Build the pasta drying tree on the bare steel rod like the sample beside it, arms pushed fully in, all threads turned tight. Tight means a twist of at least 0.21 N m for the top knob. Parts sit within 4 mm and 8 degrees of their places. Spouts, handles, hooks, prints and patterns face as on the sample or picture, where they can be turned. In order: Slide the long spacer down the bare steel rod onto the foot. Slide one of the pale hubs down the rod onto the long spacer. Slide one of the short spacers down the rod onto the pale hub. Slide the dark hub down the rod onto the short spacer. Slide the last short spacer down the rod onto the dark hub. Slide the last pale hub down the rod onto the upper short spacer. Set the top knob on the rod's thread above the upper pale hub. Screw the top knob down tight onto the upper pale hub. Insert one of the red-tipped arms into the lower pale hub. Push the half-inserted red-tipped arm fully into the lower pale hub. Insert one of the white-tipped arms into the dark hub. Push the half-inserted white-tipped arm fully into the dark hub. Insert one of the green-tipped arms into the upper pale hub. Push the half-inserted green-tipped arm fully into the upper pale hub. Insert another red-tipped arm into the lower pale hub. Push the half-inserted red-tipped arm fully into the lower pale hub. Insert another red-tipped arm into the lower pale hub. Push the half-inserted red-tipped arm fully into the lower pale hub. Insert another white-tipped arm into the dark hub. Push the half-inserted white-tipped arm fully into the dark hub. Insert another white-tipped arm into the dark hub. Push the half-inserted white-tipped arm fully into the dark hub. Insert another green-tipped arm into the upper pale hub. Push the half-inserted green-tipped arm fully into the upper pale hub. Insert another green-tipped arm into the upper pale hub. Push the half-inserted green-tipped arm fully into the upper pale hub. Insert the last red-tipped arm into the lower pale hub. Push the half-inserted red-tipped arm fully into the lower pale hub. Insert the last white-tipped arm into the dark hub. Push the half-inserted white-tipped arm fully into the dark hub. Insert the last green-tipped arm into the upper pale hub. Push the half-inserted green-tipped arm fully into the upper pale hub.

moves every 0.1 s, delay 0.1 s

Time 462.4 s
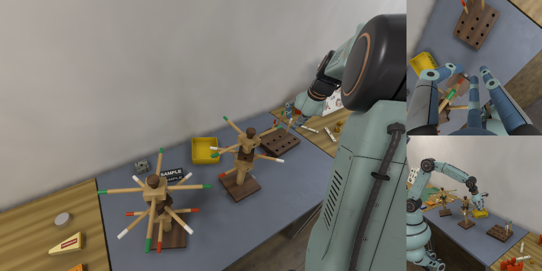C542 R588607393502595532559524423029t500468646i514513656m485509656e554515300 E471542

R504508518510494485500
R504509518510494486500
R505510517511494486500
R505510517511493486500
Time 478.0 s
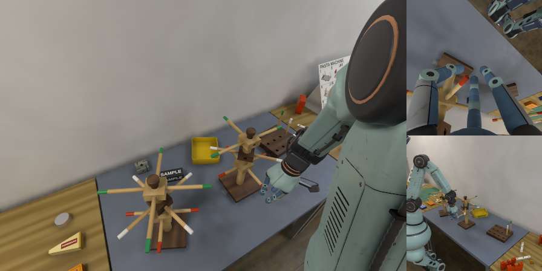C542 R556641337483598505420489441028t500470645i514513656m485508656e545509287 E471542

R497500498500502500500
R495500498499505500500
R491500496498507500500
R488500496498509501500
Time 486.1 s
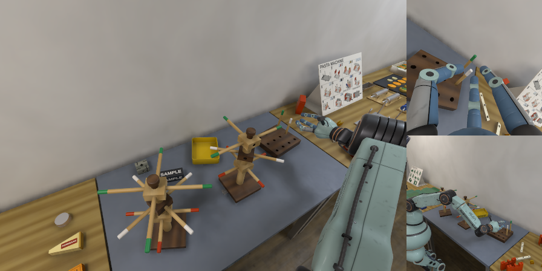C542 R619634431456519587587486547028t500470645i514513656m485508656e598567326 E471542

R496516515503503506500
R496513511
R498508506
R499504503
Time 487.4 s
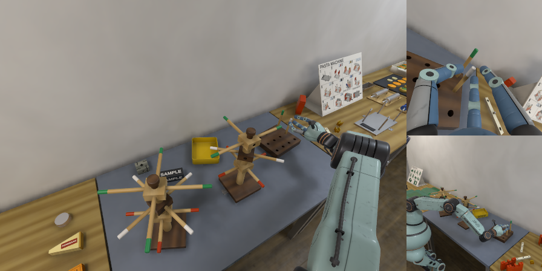C542 R617646441457512590589491544028t500470645i514513656m485508656e598587332 E471542

R494508507
R496506505
hold
hold
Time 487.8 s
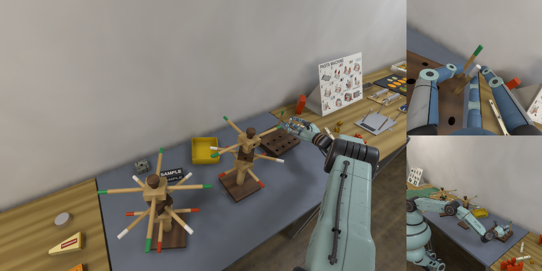C542 R615650445457512590590491544028t500470645i514513656m485508656e597593333 E471542

R500500500
hold
Rt500510499
Rt500504503
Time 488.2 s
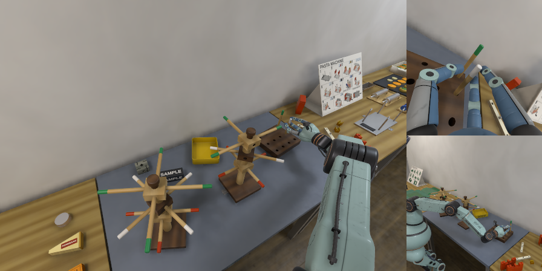C542 R615650445458512590590491544028t500470645i514513656m485508656e596593333 E471542

Rt500504503
Rt500505502
Rt500508500
Rt500508500
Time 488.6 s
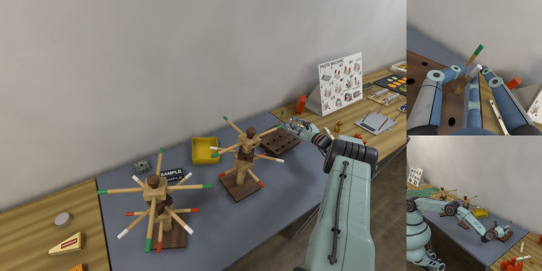C542 R615650445458512590590491544024t500476648i514513656m485508656e596593333 E471542

Rt500508499
Rt500509498
Rt500508498
Rt500510497
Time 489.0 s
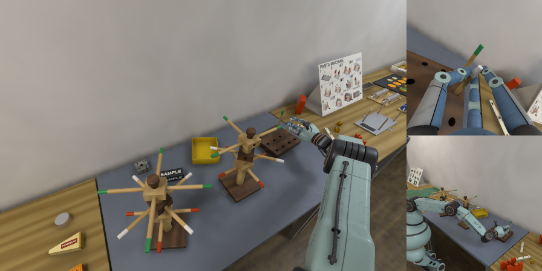C542 R615650445458512590590491544017t500486647i514513656m485509656e596593333 E471542

Rt500510497
Rt500510496i500498500
hold
R500499500t500507496
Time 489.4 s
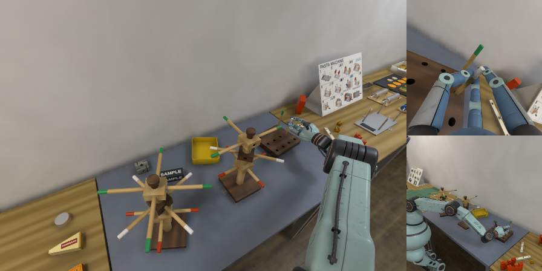C542 R615650445458512590590491544017t500491647i514516656m485512656e596593333 E471542

R500493500t500505496i499496500
R501486500
R501477499
R500470497500499499500
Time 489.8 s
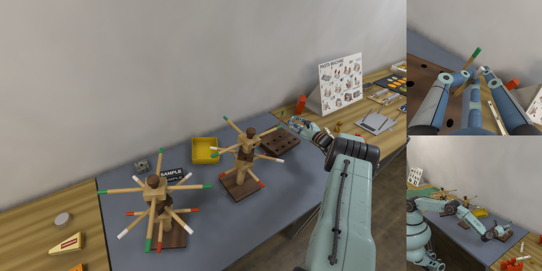C542 R615647445458512590590491543018t500491646i515517656m485512656e596590333 E471542

R496468491500495495500
R492473483500492491500
R489477476500490488500
R487480471499488486500
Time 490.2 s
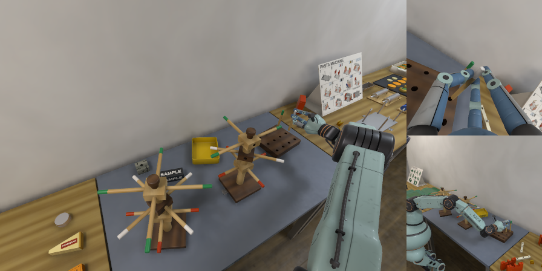C542 R613635441453515587586485549017t500491646i515517656m485512656e596577331 E471542

R485484469499487485500
R484487468499487485500
R484489468499487485500
R484489467499487485500
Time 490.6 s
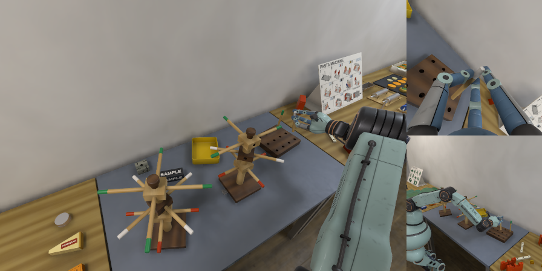C542 R607628428443527578571468563017t500491646i515517656m485512656e594561326 E471542

R483490466499487485500
R482491466500487485500
R482492467500487486500
R482492467499487486500
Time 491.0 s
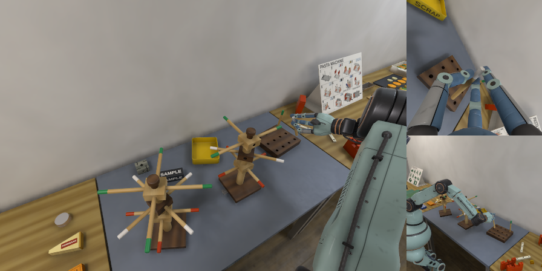C542 R600624413438540567550455574017t500491646i515517656m485512656e589547321 E471542

R481492466499486485500
R480492466499486485500
R480492467499487485500
R479492467499487485500
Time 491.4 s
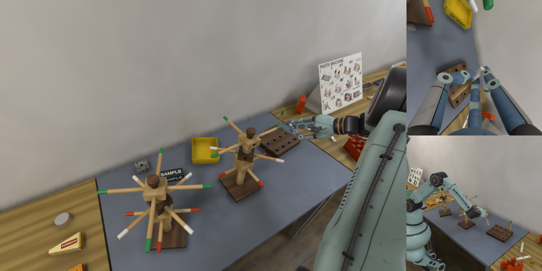C542 R591620398437554555525447581017t500491646i515517656m485512656e582534314 E471542

R478492467499487485500
R477492467499487486500
R476492468499486486500
R476491469499486486500
